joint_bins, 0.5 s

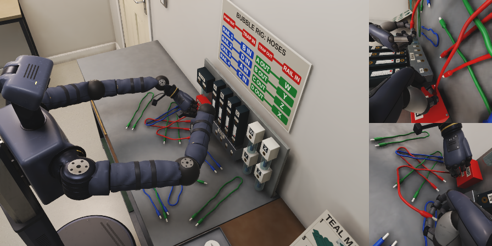R joints 81 35 -86 71 98 -69 -16, 603 -162 67, -28 -12 -95, 57 78 -26, 0, tips 18 36 106, 19 55 107, 7 45 63, -10 43 56, -22 42 51. L joints 68 9 -65 43 101 -43 -112, 751 -20 53, 70 -21 -68, 28 96 0, 0, tips 18 -37 124, 16 -57 125, 7 -45 63, -10 -43 55, -22 -42 50. Torso joints 674. Base. Camera -78 -871 1157, 47 53 -71, 75 -66 0

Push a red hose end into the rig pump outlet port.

128 129 128 130 128 128 129 0 128 128 128 128 128 128 128 128 128 128 128 128 128 128 128 126 134 125 140 124 131 136 22 126 141 131 125 114 131 128 130 130 128 129 131 128 130 130 128 128 128 128
